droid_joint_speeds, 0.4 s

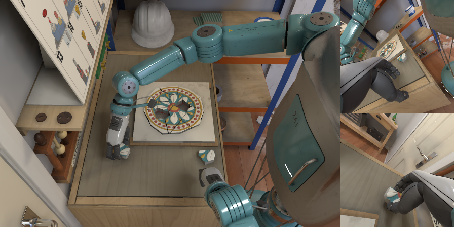R joints 79 17 -85 48 106 -52 -48, 614 -84 57, 1 0 -100, 39 92 1, 36, tips 15 20 124, 21 71 125, 4 72 125. L joints 50 45 -59 126 69 -68 -10, 349 83 87, 0 0 -100, -19 98 0, 50, tips 15 -14 125, 21 -79 126, 4 -79 125. Torso joints 362. Base. Camera 479 389 842, -3 -62 -79, -100 3 1

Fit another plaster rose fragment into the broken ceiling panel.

[0.02, 1.01, -0.09, 1.17, -0.10, 0.12, 0.36, 0.77, 0.000, 0.000, 0.000, 0.000, 0.000, 0.000, 0.000, 0.000, 0.000, 0.00, 0.01, 0.00, 0.00, 0.00, 0.00, 0.00, 0.48, 0.000, 0.000, 0.000, 0.000, 0.000, 0.000, 0.000, 0.000, 0.000, -0.001, 0.000, 0.000, 0.000]
